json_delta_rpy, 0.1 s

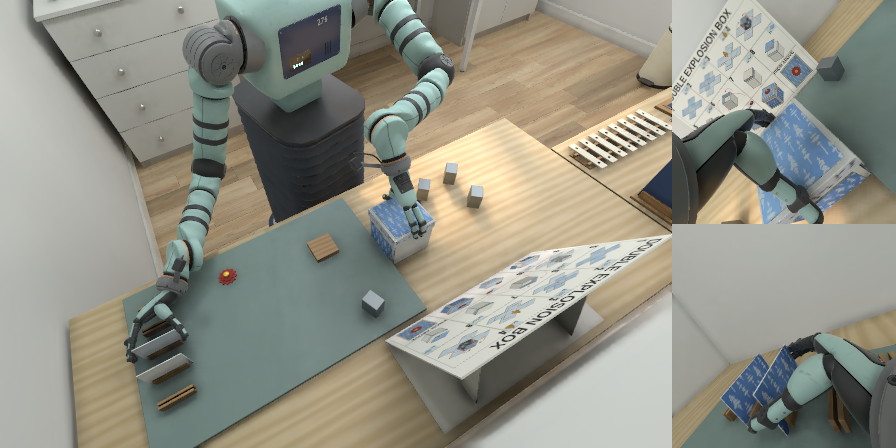R 421 -672 49, 95 -23 -22, -23 -97 4, 81, tips 13 -14 102, 18 92 103, 3 91 104. L 537 -99 94, -1 0 -100, -98 18 1, 81, tips 13 26 94, 18 -103 96, 3 -103 98. Base. Camera 850 -494 740, -49 34 -80, 63 77 -7

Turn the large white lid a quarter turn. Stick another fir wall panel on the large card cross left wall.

{"right": {"grip": 0.95, "thumb": {"thumb_x": -0.1, "thumb_y": -1.2, "thumb_z": -0.6}, "index": {"index_x": 0.0, "index_y": 1.1, "index_z": -0.5}, "middle": {"middle_x": 0.0, "middle_y": 2.6, "middle_z": 0.1}}, "left": {"thumb": {"thumb_x": -0.1, "thumb_y": 3.8, "thumb_z": -3.0}, "index": {"index_x": -0.5, "index_y": -3.2, "index_z": -2.5}, "middle": {"middle_x": 0.0, "middle_y": -3.6, "middle_z": -3.0}}}
